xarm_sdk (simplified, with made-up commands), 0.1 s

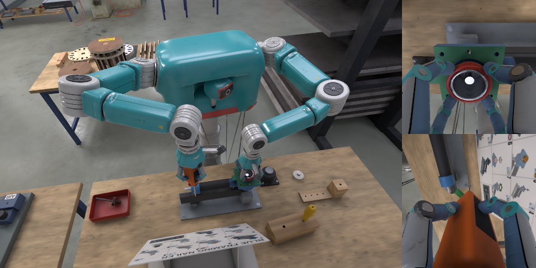R 443 -167 386, 0 -1 -100, 52 -86 1, 35, tips 0 -24 122, 24 0 122, 0 25 122, -24 0 122. L 387 60 206, 0 1 -100, 63 -77 -1, 53, tips 0 33 123, 33 0 123, 0 -33 123, -33 0 123. Base. Camera 822 -202 962, -67 13 -73, 23 97 -5
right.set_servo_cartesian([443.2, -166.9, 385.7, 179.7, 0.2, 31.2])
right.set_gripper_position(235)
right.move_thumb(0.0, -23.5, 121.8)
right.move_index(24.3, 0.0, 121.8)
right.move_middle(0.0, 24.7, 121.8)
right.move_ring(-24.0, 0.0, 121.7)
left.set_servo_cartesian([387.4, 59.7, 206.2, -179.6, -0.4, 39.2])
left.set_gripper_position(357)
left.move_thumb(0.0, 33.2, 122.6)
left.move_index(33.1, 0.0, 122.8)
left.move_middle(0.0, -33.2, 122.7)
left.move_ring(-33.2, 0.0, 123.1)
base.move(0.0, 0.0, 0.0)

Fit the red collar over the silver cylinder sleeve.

right.set_servo_cartesian([443.0, -166.8, 386.6, 179.7, 0.2, 31.2])
right.set_gripper_position(134)
right.move_thumb(0.0, 8.4, 100.8)
right.move_index(-18.7, -4.0, 87.8)
right.move_middle(1.0, -16.3, 89.8)
right.move_ring(18.0, -4.0, 88.7)
left.set_servo_cartesian([387.4, 59.8, 200.8, -179.7, -0.4, 39.2])
left.set_gripper_position(258)
left.move_thumb(0.0, 21.8, 119.2)
left.move_index(16.3, 0.0, 117.5)
left.move_middle(0.0, -16.5, 117.4)
left.move_ring(-15.5, 0.0, 117.6)
